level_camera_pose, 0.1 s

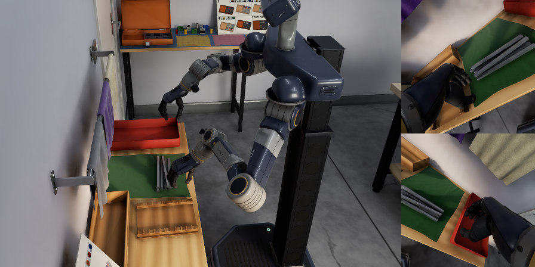R -110 871 1484, -3 100 -3, -99 -3 -11, 32, tips 15 23 124, 21 70 126, 4 70 125, -12 71 122, -28 73 109. L -61 997 1208, -4 100 4, 99 4 11, 32, tips 15 -23 124, 21 -71 126, 4 -71 125, -12 -71 122, -27 -73 109. Base. Camera 1057, 1 54 84, 100 -1 0
R472718621497600497401497489032t500500500i500500500m500500500r500500500l500500500 L485749552496600504599504511032t500500500i500500500m500500500r500500500l500500500 B500500500

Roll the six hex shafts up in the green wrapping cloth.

R475728616497600496401497489032i500499500 L485751552496600503599504511032r500501500
